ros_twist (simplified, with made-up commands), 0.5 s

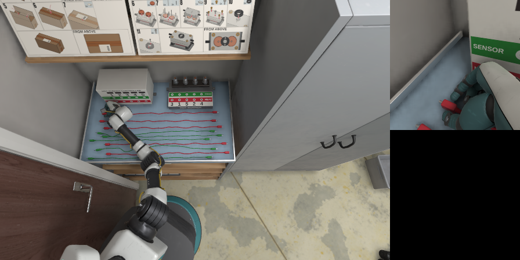R 662 -433 913, 47 51 -72, 73 -68 0, 10, tips 16 29 124, 15 64 125, 6 44 75, -10 40 66, -21 39 60. Base. Camera -114 -293 2094, 20 -28 -94, -83 -56 -1

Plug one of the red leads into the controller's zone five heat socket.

twist: {linear: {x: -0.001, y: 0.000, z: 0.007}, angular: {x: 0.00, y: 0.00, z: 0.00}}
gripper: {position: 0.000}
thumb: {thumb_x: 0.001, thumb_y: 0.019, thumb_z: 0.000}
index: {index_x: 0.002, index_y: -0.015, index_z: 0.000}
middle: {middle_x: 0.000, middle_y: 0.000, middle_z: 0.000}
ring: {ring_x: 0.000, ring_y: 0.000, ring_z: 0.000}
little: {little_x: 0.000, little_y: 0.000, little_z: 0.000}
cmd_vel: {linear: {x: 0.000, y: 0.000}, angular: {z: 0.000}}
